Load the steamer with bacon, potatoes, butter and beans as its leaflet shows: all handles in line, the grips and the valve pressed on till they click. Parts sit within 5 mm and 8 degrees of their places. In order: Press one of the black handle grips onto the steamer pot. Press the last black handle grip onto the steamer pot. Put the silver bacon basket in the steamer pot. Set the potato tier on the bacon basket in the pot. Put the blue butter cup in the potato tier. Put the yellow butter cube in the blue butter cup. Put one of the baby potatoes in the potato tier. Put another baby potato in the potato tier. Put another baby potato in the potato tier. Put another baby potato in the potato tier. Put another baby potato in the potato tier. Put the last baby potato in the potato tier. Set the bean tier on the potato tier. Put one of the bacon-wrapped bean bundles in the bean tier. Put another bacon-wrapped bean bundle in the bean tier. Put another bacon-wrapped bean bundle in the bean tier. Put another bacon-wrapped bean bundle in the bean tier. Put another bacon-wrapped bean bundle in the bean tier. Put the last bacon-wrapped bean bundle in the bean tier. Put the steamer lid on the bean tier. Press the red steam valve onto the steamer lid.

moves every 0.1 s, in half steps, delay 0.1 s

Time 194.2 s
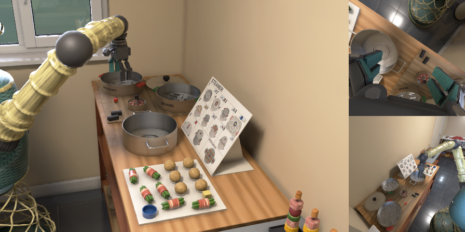C527 R444660663500600500449500586112e424593546

hold
R500494500
R500482500e500482500
R498468500e500464500
R498454502e500456500
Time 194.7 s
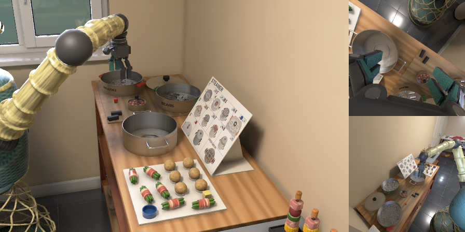C527 R444657663500600500449500586112e424592546

R498446500e496456501
R500452500e498458500
R500458500e500460500
R500462502e500460500
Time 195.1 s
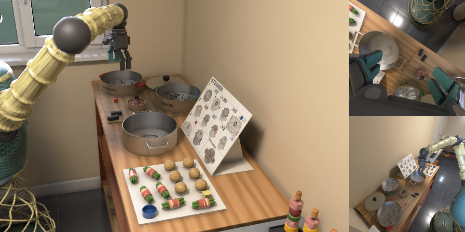C527 R444647663500600500449501586112e423582546

R498462502e500460500
R498464500e502460500
R498472500e504462499
R500486500
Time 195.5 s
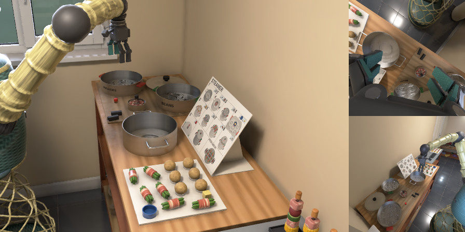C527 R444639663500600500449500586112e423573546

hold
hold
hold
hold
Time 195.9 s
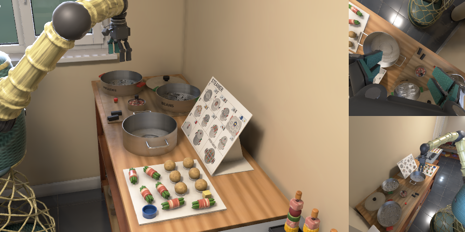C527 R444638663500600500449500586112e424571546

R494516509500500500460
R488538519500502500460
R480564531500502500460e515502532
R474582540500502500460e519506543
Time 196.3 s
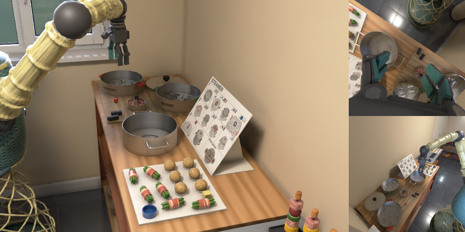C527 R442644666500600500450501586076e424571548

R470592543500504500471e519506553
R468596544e518508557
R470596543502502500500e521510559
R474598540502502502500e522512563
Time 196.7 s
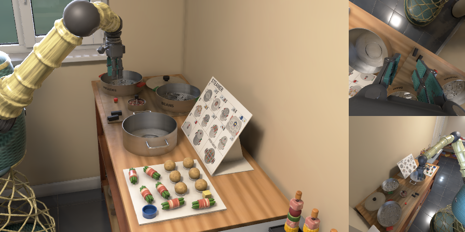C527 R436664675501600499451501587042e428572559

R477602536502502502500e522516563
R478604531502504500500e522520563
R481606525e523524562
R486606519e523528561
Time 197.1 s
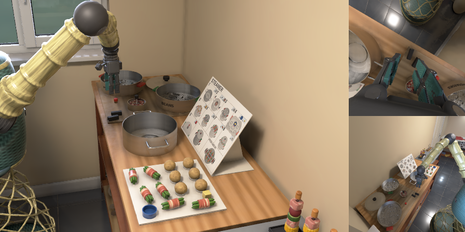C527 R431687683500600500453500588042e433575574

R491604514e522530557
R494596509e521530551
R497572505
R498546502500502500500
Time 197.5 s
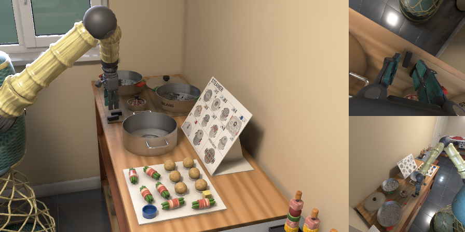C527 R429709686500600500453500588042e438582587

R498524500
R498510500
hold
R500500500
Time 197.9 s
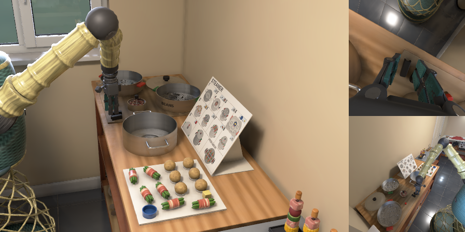C527 R429714686500600500454500589042e439583591

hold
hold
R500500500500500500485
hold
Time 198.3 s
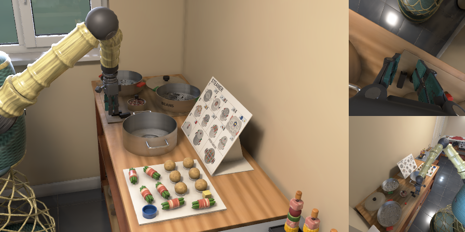C527 R429714686500600500454500589042e439583591

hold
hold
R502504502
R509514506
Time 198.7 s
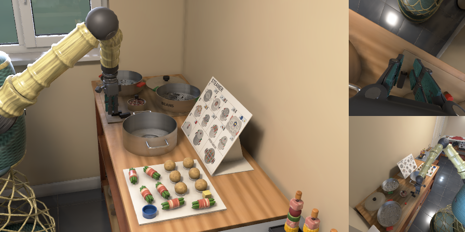C527 R429714686500600500454500589027e439584591

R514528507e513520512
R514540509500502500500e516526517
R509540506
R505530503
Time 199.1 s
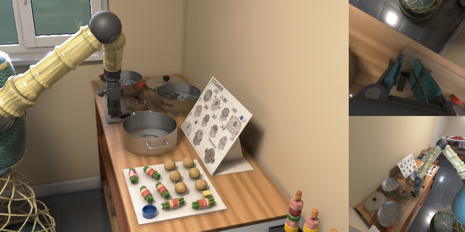C527 R432721687500600500455500589027e441587594

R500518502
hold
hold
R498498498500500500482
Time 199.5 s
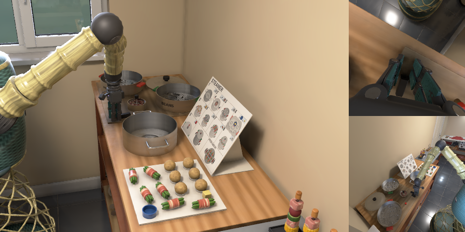C527 R433724688500600500455500589027e442589596

hold
R500500500
hold
R500496500
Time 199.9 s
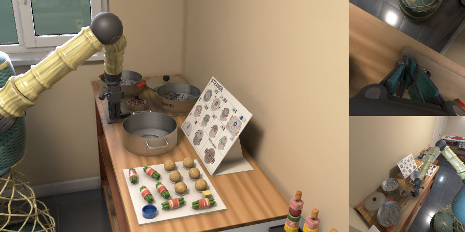C527 R433724687500600500455500589008e442589596

R500480500
R504460499
R521434493500504500500e494482454
R538418488500506500500e497482437
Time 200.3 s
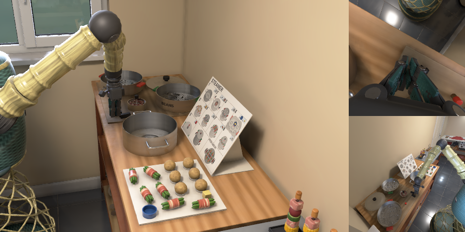C527 R433718687500600500455500589008e441587594

R559418481500510500500e496484435
R571428479500512500500e497490439
R583438476500514500500e501496445
R588452473500516500500e505502454
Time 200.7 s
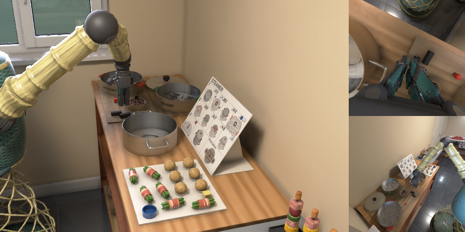C527 R447701683500600500462500593008e440584580

R588484473500514500500e510512469
R577514478500512500500e515520485
R548530488498508498500e514520499
R520532496498504498500
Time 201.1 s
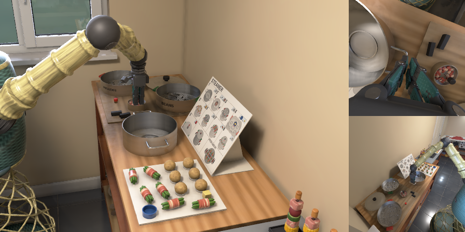C527 R465699677499600501472499596008e443586572

R500522500
R498508500
hold
hold
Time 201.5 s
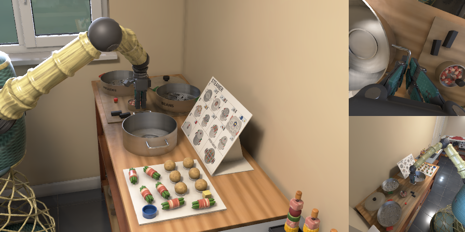C527 R466703677500600500473500596008e444589574

hold
hold
R498500500
hold
R498500500
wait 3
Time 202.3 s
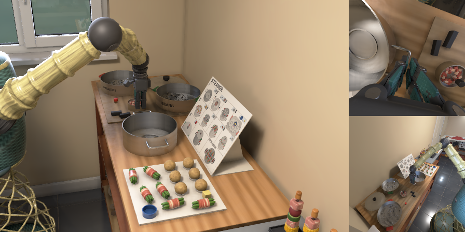C527 R466703677500600500473500596008e444588574

R486494509500500500535
R469486519
R447476530
R431470539e481474527
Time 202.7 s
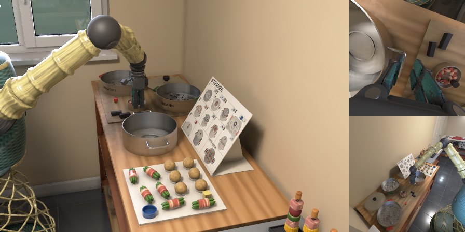C527 R461701680500600500473500596041e443587576

R423466543e478474531
R419468544e473472536
R416478546e472474543
R416494548e476480550
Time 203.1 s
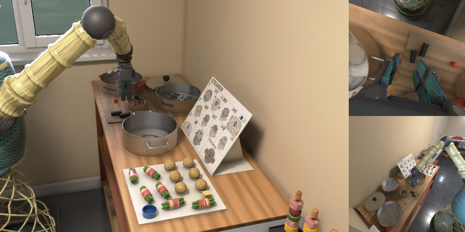C527 R444694689500600500473500596043e437581583

R427530542e486494558
R444560532e497508562
R463576520e506518556
R480576510e512524545
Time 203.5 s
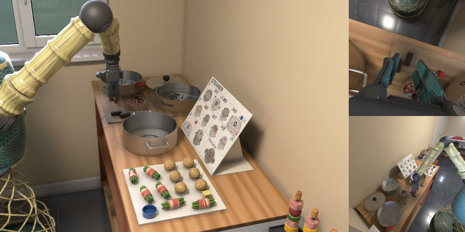C527 R430702697500600499473501596043e434579596

R491558504
R498536502
R500518500
hold
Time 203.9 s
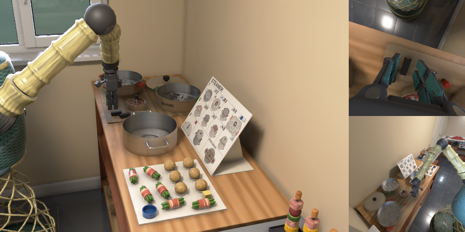C527 R428714698500600500473500596043e435583604

R500502500
hold
hold
hold
hold
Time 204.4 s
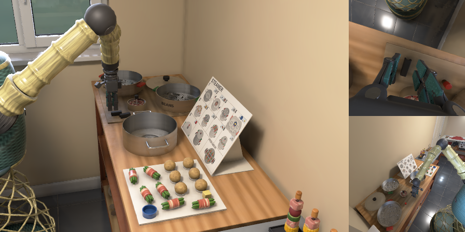C527 R428714698500600500473500596043e435583604

R500498500
hold
R500498500
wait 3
R500512502500500500489
R500524502
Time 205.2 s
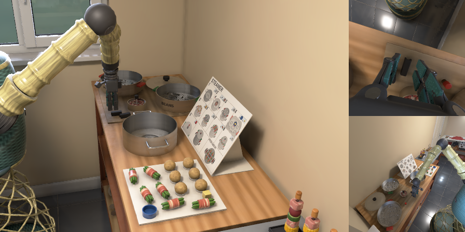C527 R428714698500600500473500596043e435583604

R498534502
R498538502e510518516
R500534502
R500524502
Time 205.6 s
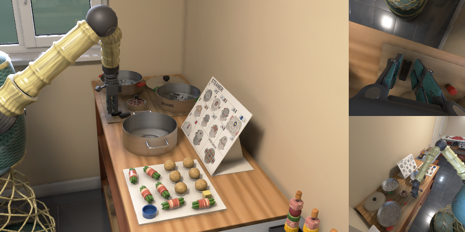C527 R428721699500600500473500596032e437586607

R500510500502500500500
hold
hold
R500500500500500500486
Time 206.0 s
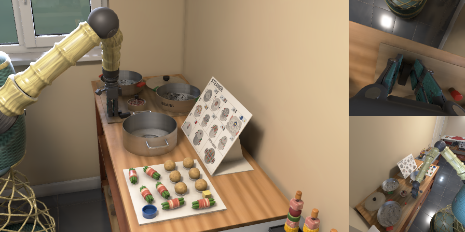C527 R428724699500600500473500596032e437587609

hold
hold
hold
R498500502
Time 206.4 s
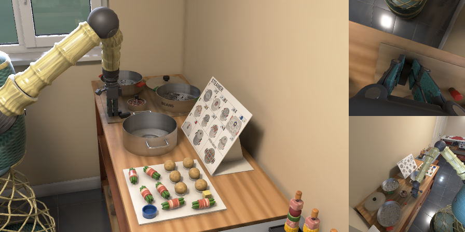C527 R428724699500600500473500596022e437587609

R497500507500500500495
R497500513
R495500515
R495500515500500500510
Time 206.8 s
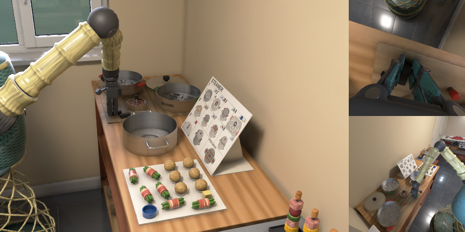C527 R428724701500600500473500596022e437587610

R496500509
hold
hold
R500496500
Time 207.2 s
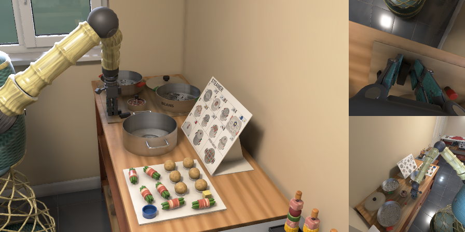C527 R427724702500600500473500596032e436588612

R500484500
R500470500
R506458501e501490477
R515456505500500500510
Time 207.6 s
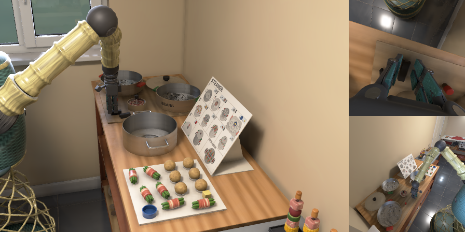C527 R428720702500600500473500596032e436586610

R522472506
R520490506
R513498505
R507500503
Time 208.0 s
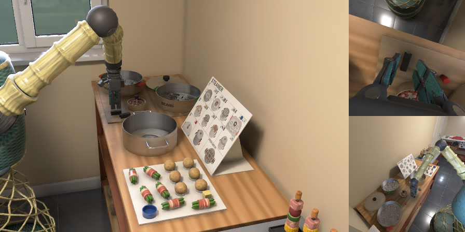C527 R432714703500600500473500596042e437585607

hold
hold
hold
R500510500
R502522498
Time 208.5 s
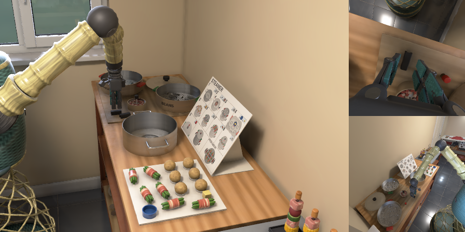C527 R432714703500600500473500596042e437586607

R502534498e508518510
R502538498e509520512
R502534498e507516513
R500522500
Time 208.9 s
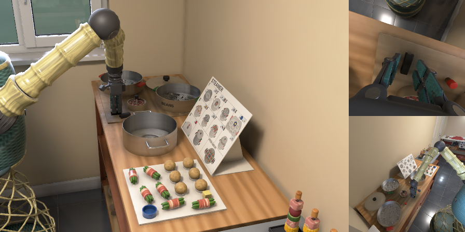C527 R433721703500600500473500596042e438589609

R498510500
hold
hold
R500500500500500500467
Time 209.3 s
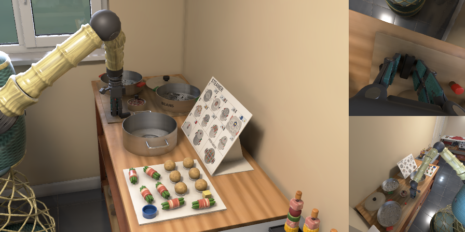C527 R433724703500600500473500596042e439590611

R500500500
hold
hold
hold
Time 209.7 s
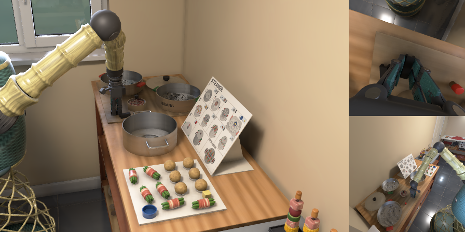C527 R433724703500600500473500596021e439590611

hold
R500496500
R503480497
R511460494
R530442479e503482448
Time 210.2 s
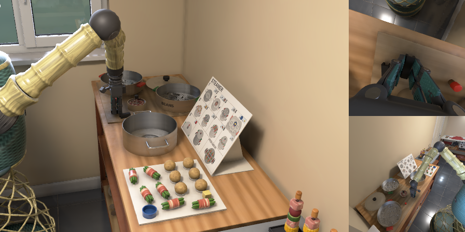C527 R433721703500600500473500596021e438589610

R551434463e509484427
R567436451e511488418
R576442445e511494418
R580450444e512498422
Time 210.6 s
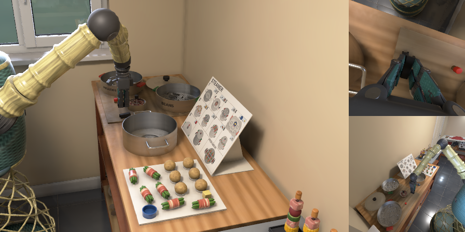C527 R445708694500600501473499596021e440586595

R580458444e511502428
R580472444e511508436
R575486447e511514447
R552506464e512514469
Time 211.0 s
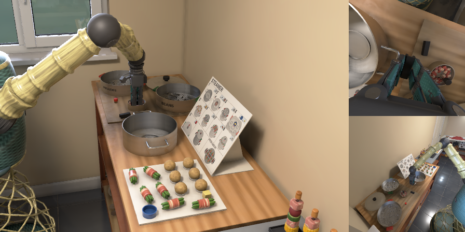C527 R463700682499600501473499596021e442586578

R525518484e509512492
R507518496e505506503
R500510500e503502503
Re500500502
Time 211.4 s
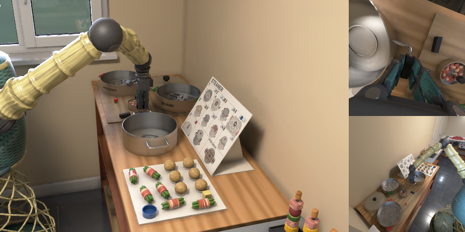C527 R468703678500600500473500596021e445589574

hold
hold
hold
hold
R500510500
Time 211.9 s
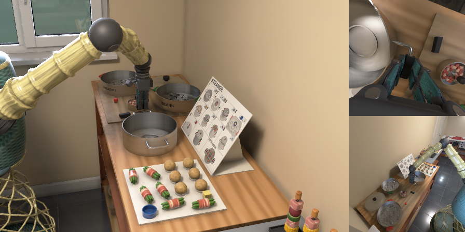C527 R468703678500600500473500596021e445589574

R500520500
R498524500
R498522500
R500518500
